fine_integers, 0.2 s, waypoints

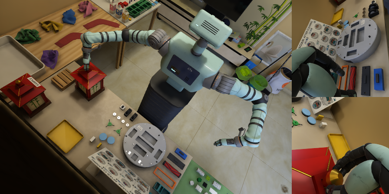R 310 -553 294, -1 0 -100, 85 53 -1, 22, tips 12 22 104, 20 56 105, 6 55 105. L 172 465 335, 0 -1 -100, -64 77 -1, 18, tips 13 -18 104, 13 -60 106, 5 -37 63. Base. Camera 821 82 1320, -51 -15 -85, -59 77 22
30962,-55331,29373,-15267,-27410,92,2152,1202,2182,10410,1988,5640,10471,576,5548,10471,17168,46490,33538,10708,-29506,152,1798,1270,-1795,10433,1272,-6044,10550,544,-3662,6254,0,0,0

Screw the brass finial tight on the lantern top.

30877,-55240,29375,-21287,-23136,-11,652,1469,3565,10034,1881,5072,10306,551,5063,10301,17173,46513,33527,10699,-29488,163,1801,1267,-1830,10458,1261,-6113,10570,542,-3661,6262,2,0,-1
